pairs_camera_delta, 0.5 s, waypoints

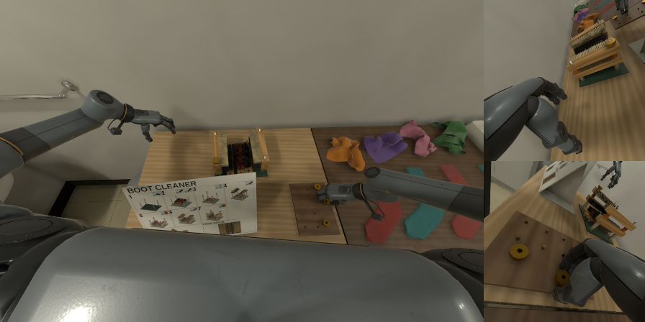R 376 178 726, 0 50 86, -95 -27 16, 35, tips 17 20 123, 26 71 124, 6 71 124, -13 40 66. L -346 -115 702, 0 50 87, -85 45 -26, 82, tips 17 2 124, 28 -96 125, 6 -96 125, -13 -41 66. Base. Head 4 60. Camera 742, 0 -50 -87

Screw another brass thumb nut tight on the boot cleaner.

R: position x=+0 y=+0 z=+0 rotation rx=+0.2 ry=+0.2 rz=+0.0 grip=-15 thumb thumb_x=+0 thumb_y=+7 thumb_z=+0 index index_x=+0 index_y=-8 index_z=+0 middle middle_x=+0 middle_y=-10 middle_z=+0 ring ring_x=+0 ring_y=+1 ring_z=-1 | L: position x=+1 y=-1 z=+0 rotation rx=+0.0 ry=+0.1 rz=+0.3 grip=+1 thumb thumb_x=+0 thumb_y=+0 thumb_z=+0 index index_x=+0 index_y=+0 index_z=+0 ring ring_x=+0 ring_y=+0 ring_z=+0 | base forward=+0 left=+0 turn_left=+0.0
